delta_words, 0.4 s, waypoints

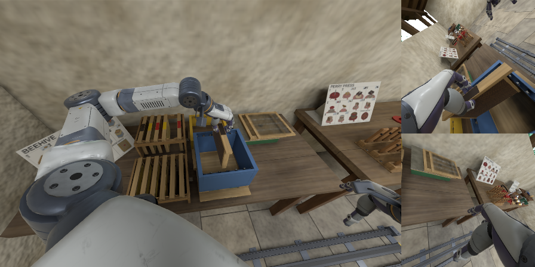R 445 438 130, 0 100 0, 58 0 81, 96, tips 15 -12 123, 24 106 124, 7 107 125, -10 40 66, -22 39 60. L 89 392 405, 8 98 16, -99 10 -12, 19, tips 14 -30 124, 23 -63 126, 6 -64 125, -10 -42 56, -22 -42 50. Base. Head 36 46. Camera 742, 0 72 70, 100 0 0

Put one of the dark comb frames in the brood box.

R right 0t500501500i500500500m500500500r500500500l500500500 L down 77 near 2 tipaway 0 close 15t502483494i499509497m500509496r500500500l500500500 B500500500 E499500
